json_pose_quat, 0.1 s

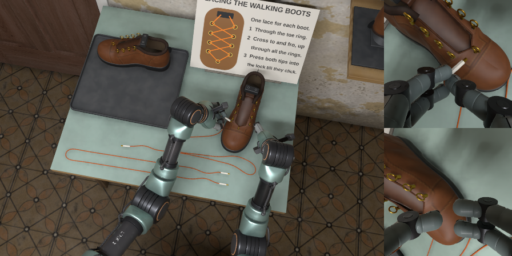R 690 -97 886, 48 20 -86, -60 -64 -48, 10, tips 0 -14 129, 12 13 131, -12 13 131. L 712 49 897, 42 -37 -83, -82 -55 -17, 0, tips 0 5 146, 12 -4 147, -12 -5 147. Base. Camera 180 -23 2144, 35 11 -93, 33 -94 1
{"right": {"position": [0.690, -0.097, 0.886], "rotation": [0.193, -0.887, 0.377, -0.187], "gripper": 0.010, "thumb": [0.000, -0.014, 0.129], "index": [0.012, 0.013, 0.131], "middle": [-0.012, 0.013, 0.131]}, "left": {"position": [0.712, 0.049, 0.897], "rotation": [0.062, 0.832, -0.469, 0.289], "gripper": 0.000, "thumb": [0.000, 0.005, 0.146], "index": [0.012, -0.004, 0.147], "middle": [-0.012, -0.005, 0.147]}, "base": [0.000, 0.000, 0.000]}

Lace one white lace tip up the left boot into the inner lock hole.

{"right": {"position": [0.686, -0.095, 0.890], "rotation": [0.193, -0.887, 0.376, -0.188], "gripper": 0.009, "index": [0.012, 0.013, 0.130], "middle": [-0.012, 0.013, 0.130]}, "left": {"position": [0.708, 0.052, 0.900], "rotation": [0.062, 0.832, -0.469, 0.291], "thumb": [0.000, -0.002, 0.143], "index": [0.012, 0.001, 0.145], "middle": [-0.012, 0.000, 0.145]}}
